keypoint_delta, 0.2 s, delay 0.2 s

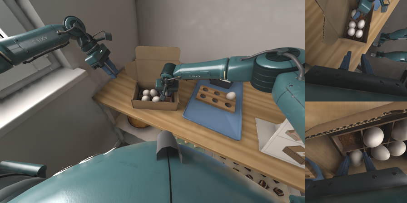R 75 471 458, 3 94 34, -100 0 9, 40. L -178 318 438, 47 88 -3, -7 0 -100, 30. Base. Head 6 50. Camera 1357, 0 77 64, 100 0 0

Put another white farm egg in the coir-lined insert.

R500501500510500499490500501 L500500500 B500500500
